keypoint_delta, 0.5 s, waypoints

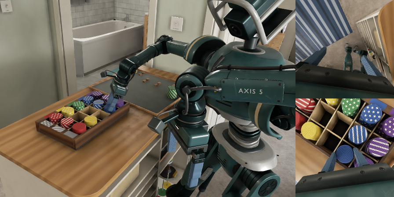R -147 588 1035, -38 92 -10, -26 0 97, 54. L 104 407 455, 0 100 0, -31 0 95, 110. Base. Camera 659, 3 46 89, 100 -6 0

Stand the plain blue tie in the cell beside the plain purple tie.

R500501500504500485496500514 L500500500 B500500500
